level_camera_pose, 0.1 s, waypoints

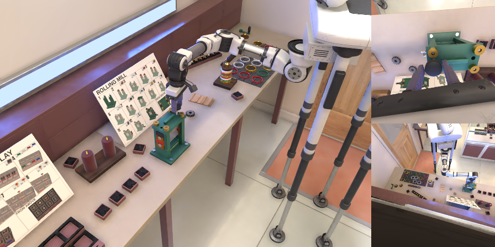R -37 884 1117, -2 100 0, -42 -1 -91, 43. Base. Camera 1110, 0 66 75, 100 0 0
R491721529498600500458499409043 B500500500

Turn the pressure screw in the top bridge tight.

R491721529498600501530501405043
